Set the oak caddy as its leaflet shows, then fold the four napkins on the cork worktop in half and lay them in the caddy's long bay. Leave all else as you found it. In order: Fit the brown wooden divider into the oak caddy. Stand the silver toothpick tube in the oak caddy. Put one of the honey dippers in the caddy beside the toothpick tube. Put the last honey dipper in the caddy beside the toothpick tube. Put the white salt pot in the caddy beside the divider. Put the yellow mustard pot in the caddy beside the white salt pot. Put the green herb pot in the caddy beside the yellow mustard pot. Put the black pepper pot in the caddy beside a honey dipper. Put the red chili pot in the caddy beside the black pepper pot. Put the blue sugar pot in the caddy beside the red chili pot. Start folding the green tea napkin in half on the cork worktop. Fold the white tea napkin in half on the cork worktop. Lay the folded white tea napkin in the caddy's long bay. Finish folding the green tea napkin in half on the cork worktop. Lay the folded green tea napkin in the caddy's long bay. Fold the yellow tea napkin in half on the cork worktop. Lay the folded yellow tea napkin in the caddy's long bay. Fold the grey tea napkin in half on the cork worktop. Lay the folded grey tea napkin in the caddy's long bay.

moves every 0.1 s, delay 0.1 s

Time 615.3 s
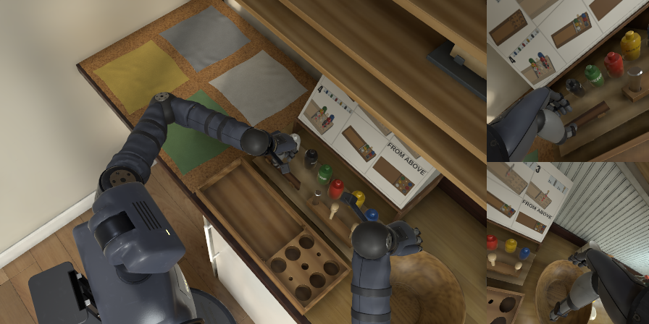C560 R584763344500600500590500544096t515488623i521606624m504606625r487607622l472604602e556752261 L531813429500600500424500436024t516471623i521433625m504431625r488432622l472430609e444781455

L500513499t500494499i500503500m500501500
L500510499t499503501i500500501m500502500
L500507500t500497500i500503500
Lt501492498i500505498m500503499
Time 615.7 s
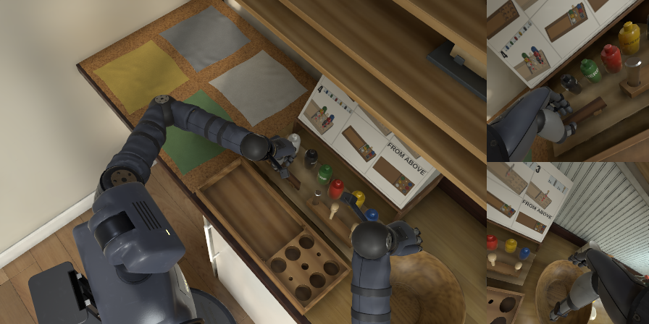C560 R584763344500600500590500544096t515488623i521606624m504606625r487607622l472604602e556752261 L531818429500600500424500436021t515470624i521434626m504433625r488433622l473431609e443782455

L499501500t500503501i500499500m500501501
hold
hold
Lt500501500i501500500m500501499r500501500l500501500
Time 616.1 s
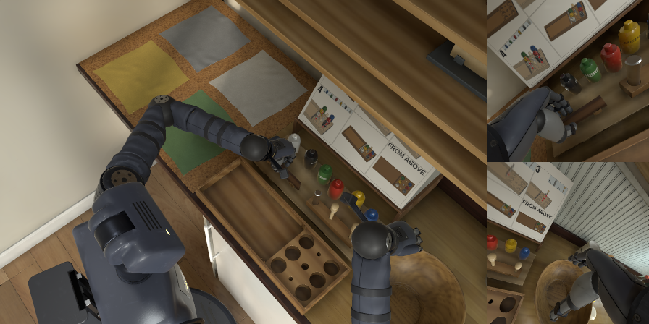C560 R584763344500600500590500544096t515488623i521606624m504606625r487607622l472604602e556752261 L531818429500600500424500436022t515471624i521434625m504434626r488433622l473431609e443783455

Lt500495500i500505500m500506500r500505500l500505500
Lt500495500i500505500
L500500500i500505500m500505500r500505500l500505500
Lt500496500i500505500m500506500r500505500l500506500
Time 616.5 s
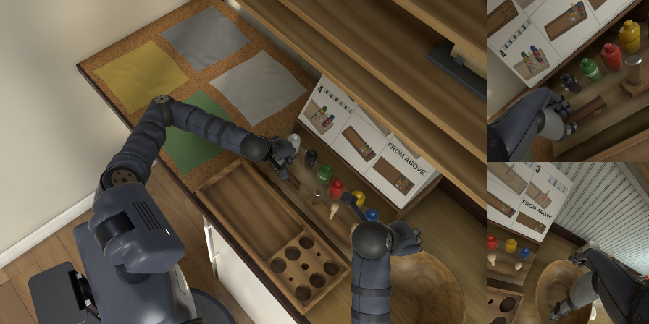C560 R584763344500600500590500544096t515488623i521606624m504606625r487607622l472604602e556752261 L531818429500600500424500435013t515467624i521439625m504439626r488438622l472436609e443783455

Lt500496500i500505500m500506500r500505500l500506500
Lt500496500i500505500m500505500r500505500l500506500
Lt500496500i500506500m500506500r500505500l500506500
Lt499500500i500506500m500501500r500505500l500506500
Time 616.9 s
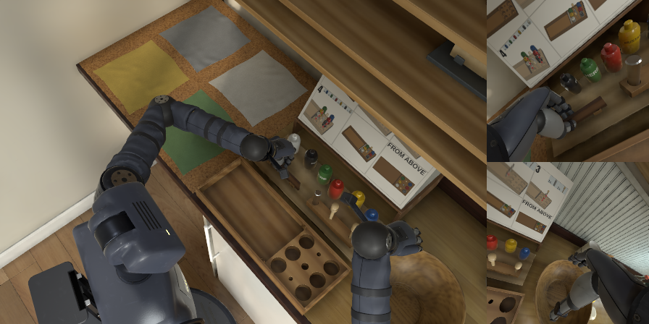C560 R584763344500600500590500544096t515488623i521606624m504606625r487607622l472604602e556752261 L531818429500600500424500436005t515464625i521444626m504445626r488443622l472442610e443783455

Lt500493497i500504498m500503498r500507500l500506500
Lt502479491i499509495m500505496
Lt504467484i499514492m500508495r500504498
Lt505466483i499516493m501508496r501507497
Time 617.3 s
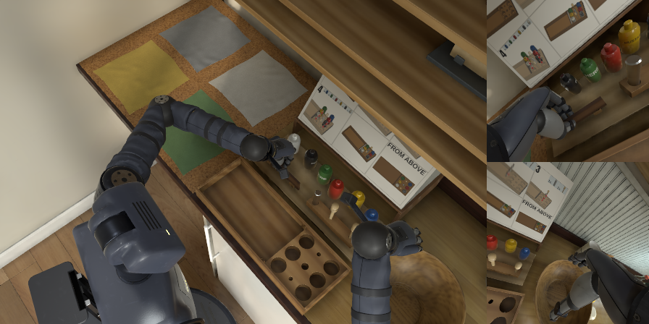C560 R584763344500600500590500544096t515488623i521606624m504606625r487607622l472604602e556752261 L531818429500600500423500436001t515463624i521447625m504446625r487447623l472449610e443783455

Lr501508496l501501499
Lt504468484r501507497
Li494515492m500508496r501507497
Li494515492
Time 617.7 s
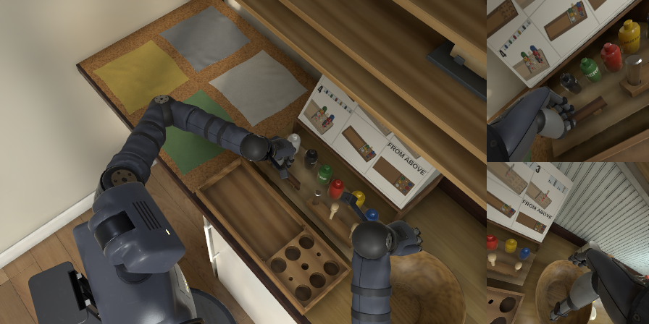C560 R584763344500600500590500544096t515488623i521606624m504606625r487607622l472604602e556752261 L531818429500600500423500436000t516462624i526447625m505447625r487447622l473450609e443783455

hold
L499499500r502508496
L500497500
L500494499
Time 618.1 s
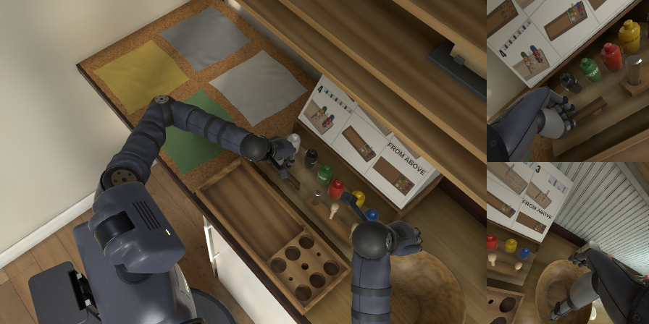C560 R584763344500600500590500544096t515488623i521606624m504606625r487607622l472604602e556752261 L531818429500600500423500436000t516463624i528448624m505447625r487448622l473450609e443783455

L500490499i492516492
L500486498500501500500
L499483496500502500500
L499482492500505500500t505468484i501517493r501505498
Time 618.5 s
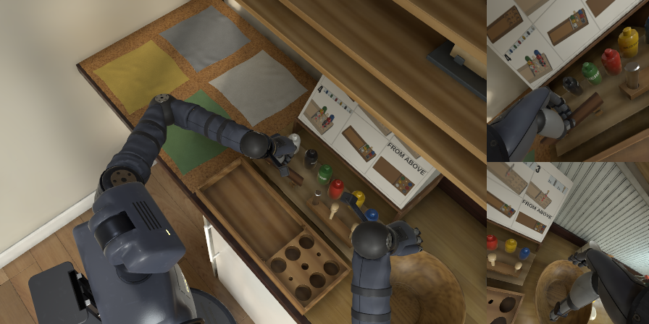C560 R584763344500600500590500544096t515488623i521606624m504606625r487607622l472604602e556752261 L531813428500600500423500436000t516461623i517446625m504448624r488451620l473450609e443781455

L499480487500508500500
L499480483500511500500t503470484i503519491r500501500
L499483479500513500500t501472485i504522490
L499488478500515500500t498473486i500524489e504493500
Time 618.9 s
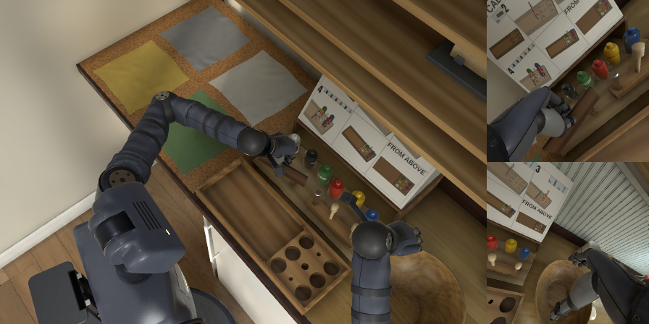C560 R584763344500600500590500544096t515488623i521606624m504606625r487607622l472604602e556752261 L530805421500600500414500449000t522459623i524443626m504448624r488452621l473450609e446778455

L499493477500516500500t495472486r501503498e503494500
L499497478500517500500
L500499477500517500500
L500500478500517500500t495473485r500501499
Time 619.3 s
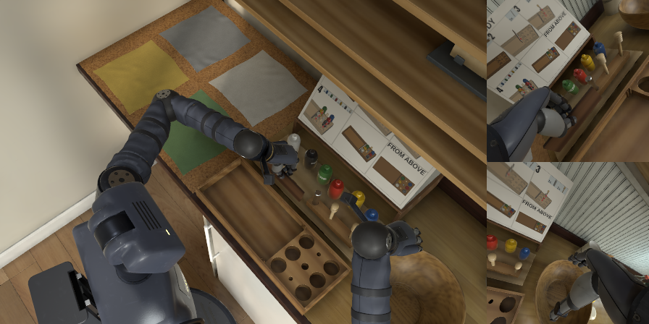C560 R584763344500600500590500544096t515488623i521606624m504606625r487607622l472604602e556751261 L530803411500600500404500472000t521459623i521443626m504448624r488453620l473450609e447777455

L500500478499517500500
L500499478499517500500
L499499478500517500500t494473486i498524488
L499500478500516500500
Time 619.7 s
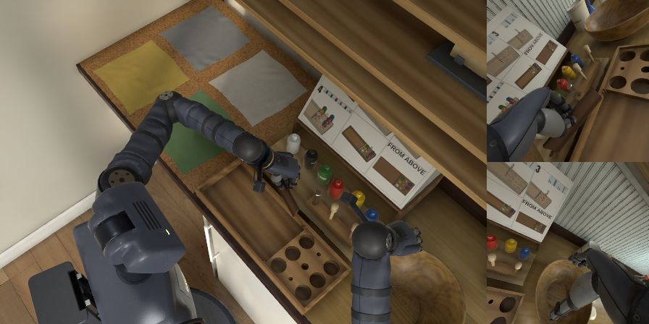C560 R584763344500600500590500544096t515488623i521606624m504606625r487607622l472604602e556751261 L530803402500600500400500497000t520459623i521443626m504448624r488452620l473450609e449778454

L500500477500517500500
L500500477500517500500
L500500478500517500500t493472486m500506497
L499500478499517500500
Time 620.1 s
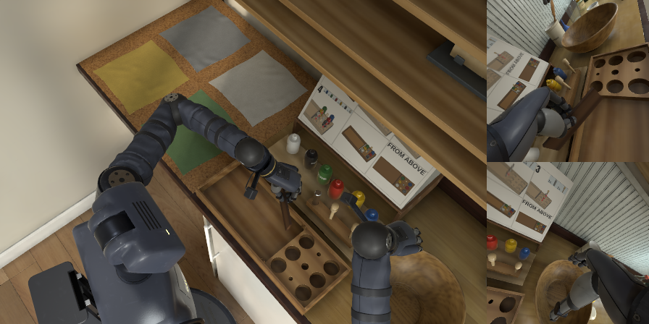C560 R584763344500600500590500544096t515488623i521606624m504606625r487607622l472604602e556751261 L530803392500600501403500522000t520459623i521444626m504448624r488452620l473450609e453779453

L499500478499516500500
L500499478500516500500
L500500478500517500500t493472485i498522489r500502499
L500500478499517500500
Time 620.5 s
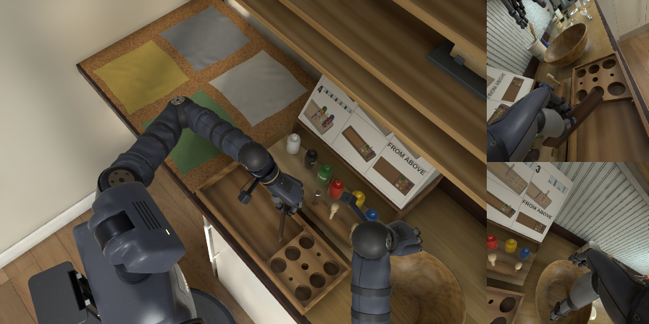C560 R584763344500600500590500544096t515488623i521606624m504606625r487607622l472604602e556751261 L530803384500600500410500543000t519460623i521444626m504448625r488451620l473450609e456779451

L500500478499517500500
L499499478500517500500
L499500478500516500500e515497493
L500502480500514500500t492472485m501507497r501503499e513500493
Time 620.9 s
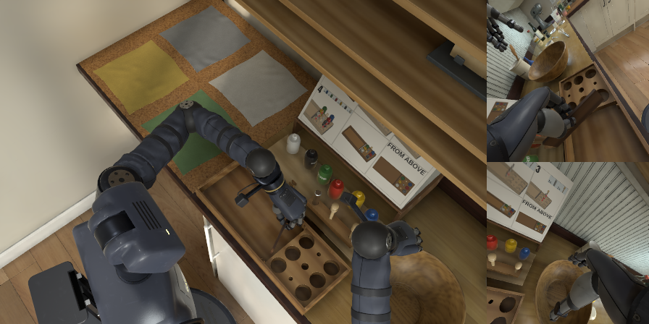C560 R584763344500600500590500544096t515488623i521606624m504606625r487607622l472604602e556751261 L530803373500600500425500567000t518460623i521444626m504447625r487450621l473450609e464780448

L500504484500512500500e510502494
L500505489500509500500e507503495
L500507494499505500500e502505497
L499507497
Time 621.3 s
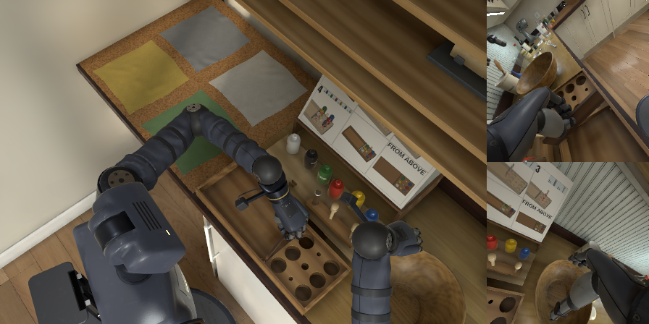C560 R584763344500600500590500544096t515488623i521606624m504606625r487607622l472604602e556751261 L530805368500600500435500576000t517460623i521445625m504447625r488449621l473450609e467781445

L499505499
hold
L500501500
Lt492472485r501505498
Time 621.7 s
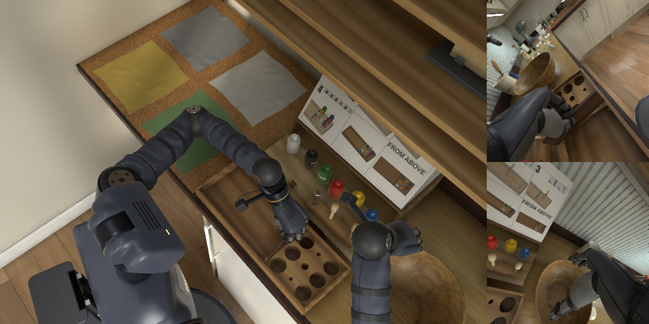C560 R584763344500600500590500544096t515488623i521606624m504606625r487607622l472604602e556751261 L530806368500600499435500576000t517460623i521445625m504447625r488449621l473450609e467782445

hold
hold
hold
L500500500500501499500
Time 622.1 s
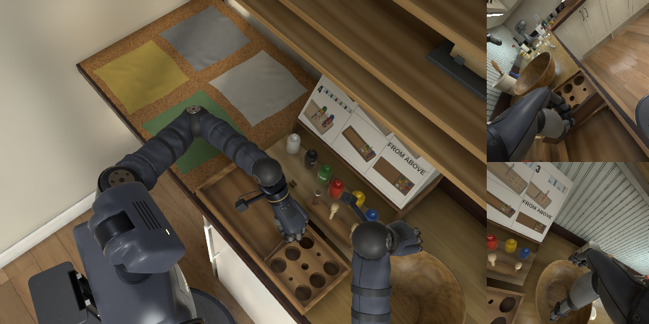C560 R584763344500600500590500544096t515488623i521606624m504606625r487607622l472604602e556751261 L530807368500600499435500576000t515461623i521445625m504447625r488449622l473450609e466782445

L500500500500503498500
L499501500500504498500
L499502501499504498500
L499503501498505498500
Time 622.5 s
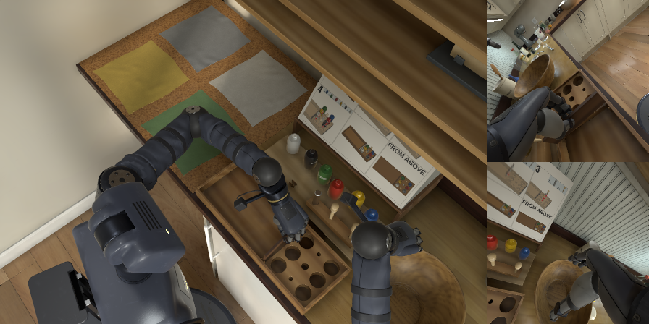C560 R584763344500600500590500544096t515488623i521606624m504606625r487607622l472604602e556751261 L530807368502600499439502579000t514461623i521445625m504447625r488449622l473450609e466783445

L500503501498506497500
L500503500498506497500t496471486r501507497
L500502500498505497500
L500502500499505498500
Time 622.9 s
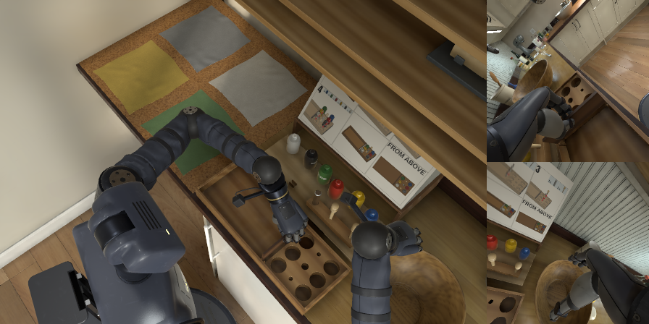C560 R584763344500600500590500544096t515488623i521606624m504606625r487607622l472604602e556751261 L530808368507600495446507584000t514461624i521446625m504447625r488449622l473450609e463785446

L499502501499504499500
L499501500499502499500
L500500500499501499500
hold
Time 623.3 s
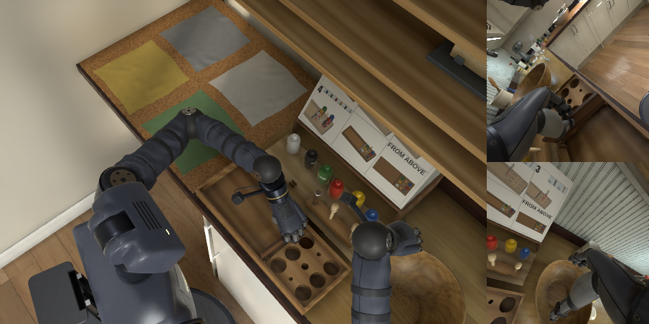C560 R584763344500600500590500544096t515488623i521606624m504606625r487607622l472604602e556751261 L530809368508599494450509586000t514461624i521446625m504447625r488449622l473450609e462786446

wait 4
Lt497471485i498520490r501507496
hold
hold
hold
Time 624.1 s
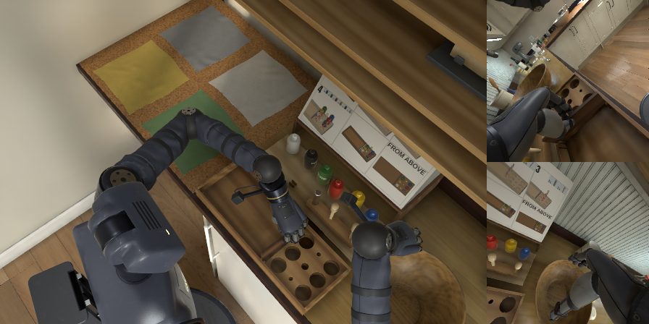C560 R584763344500600500590500544096t515488623i521606624m504606625r487607622l472604602e556751261 L530809368508599494450510586000t514461624i522446625m504447625r488449622l473450609e462786446

hold
hold
Lt498471485
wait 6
L500500500501500500500
L500500500501499500500t499471486
L500500499501498500500
L500500499501497500500
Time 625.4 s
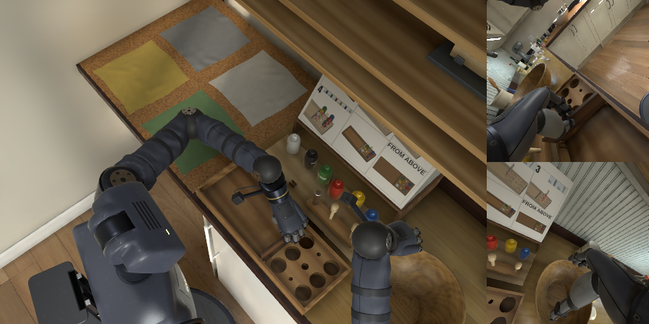C560 R584763344500600500590500544096t515488623i521606624m504606625r487607622l472604602e556751261 L530809368508600495449509586000t515461624i522446625m504447625r488449621l473450609e463786446

L499500499502497500500
L499501499502497500500
hold
L500500500501499500500
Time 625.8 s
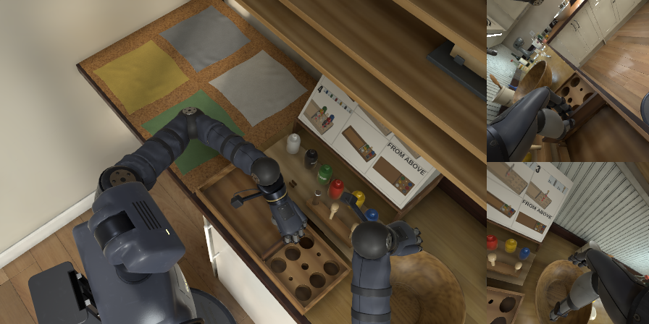C560 R584763344500600500590500544096t515488623i521606624m504606625r487607622l472604602e556751261 L530809368508600497446507584000t515461624i522446625m504447625r488449621l473450609e463785446

L500500500
hold
hold
hold
hold
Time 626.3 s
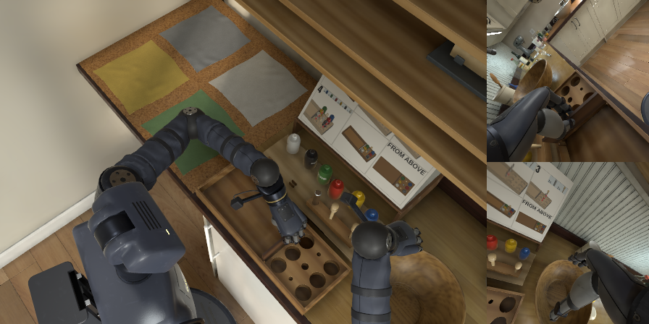C560 R584763344500600500590500544096t515488623i521606624m504606625r487607622l472604602e556751261 L530809368508600498445506583000t515461624i522446625m504447625r488449621l473450609e463785446

L500501500
L500502500t500471486
L500502500
L500503500
L500504500
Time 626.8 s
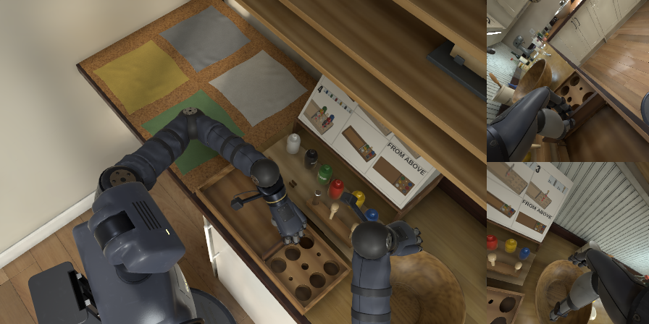C560 R584763344500600500590500544096t515488623i521606624m504606625r487607622l472604602e556751261 L530810368508600498445506583000t515461624i522446625m504447625r488449621l473450609e463786446

L500503500
L500503500
L500503500
L500504500
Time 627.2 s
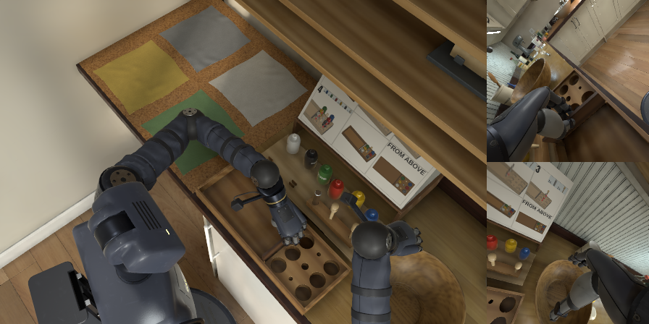C560 R584763344500600500590500544096t515488623i521606624m504606625r487607622l472604602e556751261 L530812368508600498445506583000t515461624i522446625m504447625r488449621l473450609e463787446

L500503500
L500503499
hold
L500501500
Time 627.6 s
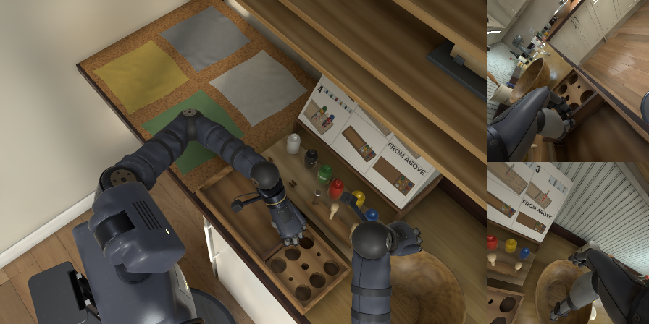C560 R584763344500600500590500544096t515488623i521606624m504606625r487607622l472604602e556751261 L530813367508600498445506583000t515461624i522446625m504447625r488449621l473450609e462787446

hold
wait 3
L500501500
L500503500
L499504500t501471486
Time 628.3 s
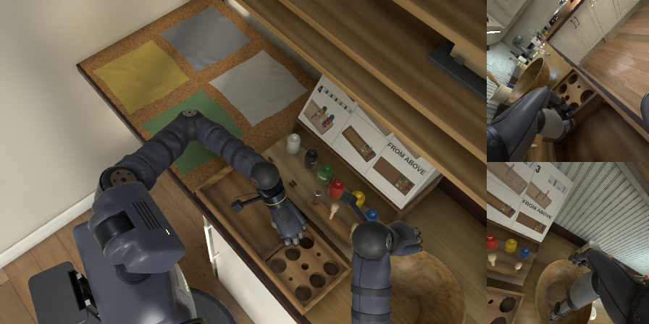C560 R584763344500600500590500544096t515488623i521606624m504606625r487607622l472604602e556751261 L530814368508600498445506583000t515461624i522446625m504447625r488449621l473450609e462787446

L499504500
L500504499
L500505500
L500506500
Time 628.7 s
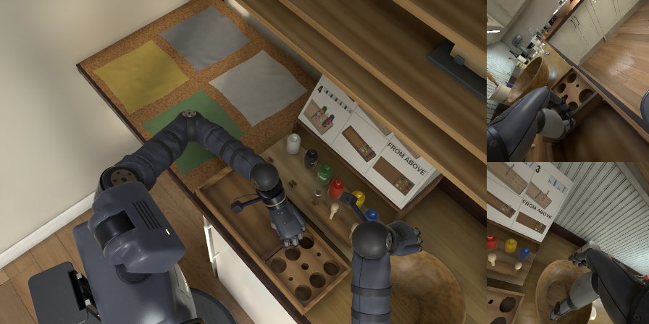C560 R584763344500600500590500544096t515488623i521606624m504606625r487607622l472604602e556751261 L530816367508600498445506584000t515461624i522446625m504447625r488449621l473450609e462789446

L500506500
L500505500
L500504500
L500504500
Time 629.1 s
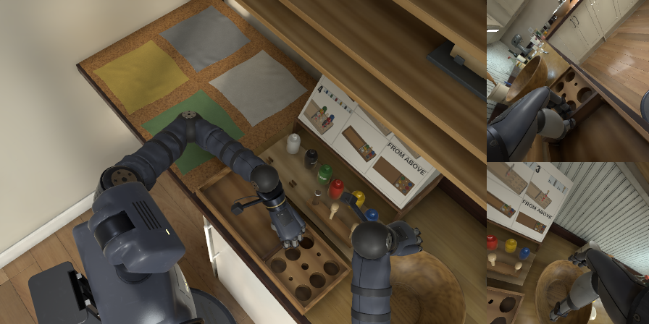C560 R584763344500600500590500544096t515488623i521606624m504606625r487607622l472604602e556751261 L530818368508600498445506583000t515461624i522446625m504447625r488449621l473450609e461789445

L500505500
hold
L500505500500500501500
hold
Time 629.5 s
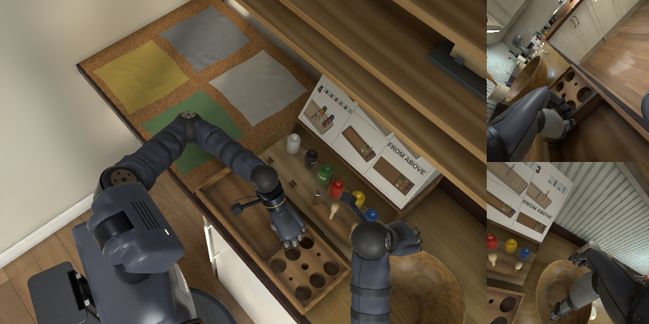C560 R583763344500600500590500544096t515488623i521606624m504606625r487607622l472604602e556751261 L530818368509600498445507583000t515462624i522446625m504447625r488449621l473450609e461790445

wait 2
L500504500
L500503500
L500502500
L500501500
L500500500
L500499500
L500498500
hold
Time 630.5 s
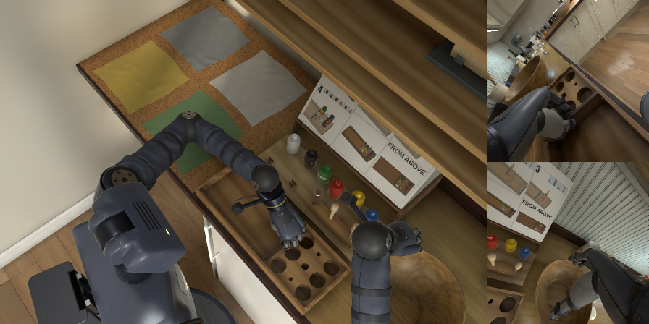C560 R584763344500600500590500544096t515488623i521606624m504606625r487607622l472604602e556751261 L530818368508600498445506583000t515462624i522446625m504447625r488449621l473450609e461789445

L499498499
hold
hold
hold
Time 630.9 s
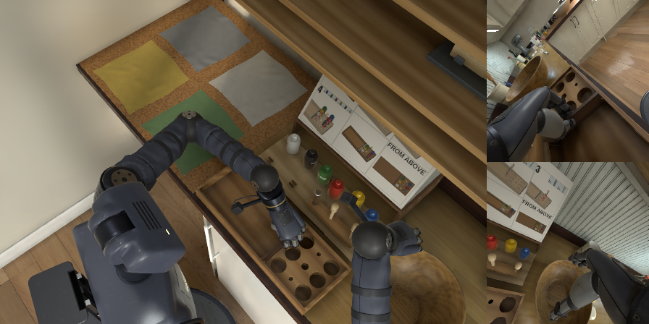C560 R584763344500600500590500544096t515488623i521606624m504606625r487607622l472604602e556751261 L530817368508600498445506584000t515462624i522446625m504447625r488449621l473450609e461789445

L500500500
L500501500
L500502500
L500503500
L500503500
L500504500t502471486i498520490r501507496
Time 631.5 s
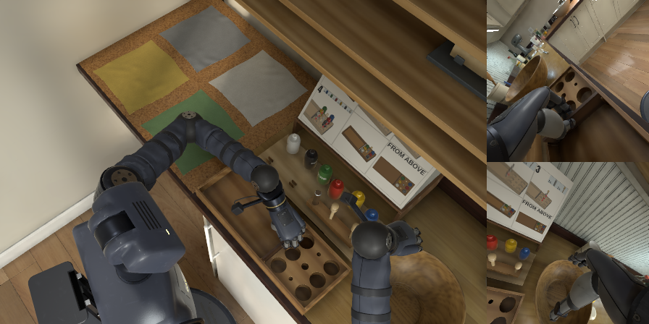C560 R584763344500600500590500544096t515488623i521606624m504606625r487607622l472604602e556751261 L530818368508600498445506583000t515462624i522446625m504447625r488449621l473450609e461790445

L500505500
L500507500
L500508500
L500509500i500519491
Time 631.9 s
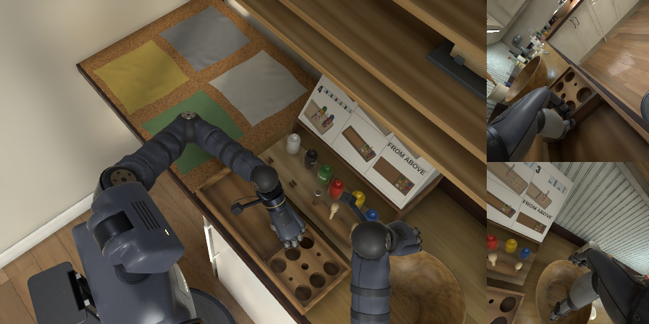C560 R583762344500600500590500544096t515488623i521606624m504606625r487607622l472604602e556751261 L530818367509600498445507584000t515462624i519446625m504447625r488449621l473450609e461790445

hold
L500509500
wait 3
L500507500
L500505501
L500503500t501477491i499514494m500505498r501505498
L500501500t500492497i500505498m500502499r500502499
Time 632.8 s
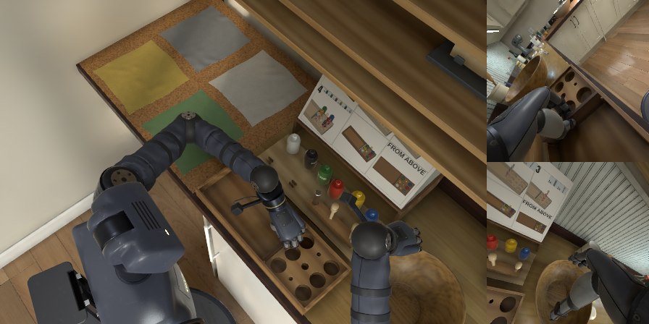C560 R583763344500600500590500544096t515488623i521606624m504606625r487607622l472604602e556751261 L530818367508600498445507584000t515462624i521447625m504448625r488450621l473450609e461790445

L500500500t500501500i500499500m500499500r500499500l500499500
Lt500502500i500498500m500498500r500498500l500498500
L500500500t500502500i500497500m500497500r500497500l500496500
Lt500503500i500496500m500496500r500496500l500495500
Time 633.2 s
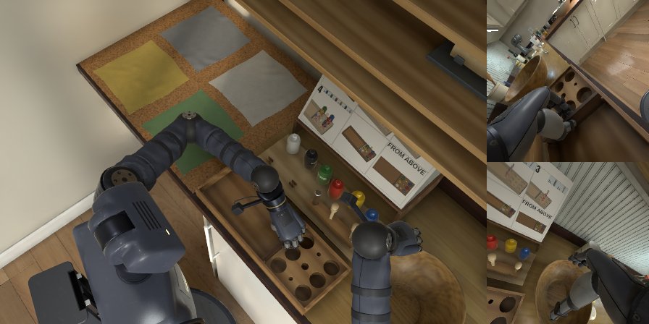C560 R584763344500600500590500544096t515488623i521606624m504606625r487607622l472604602e556751261 L530818367508600498445506583005t515465624i521444625m504445625r488447621l473448609e461790445

Lt500505500i500494500m500493500r500491500l499490500
Lt500503500i500496500r500492501l499491500
Li500497500m500496500l500492501
hold
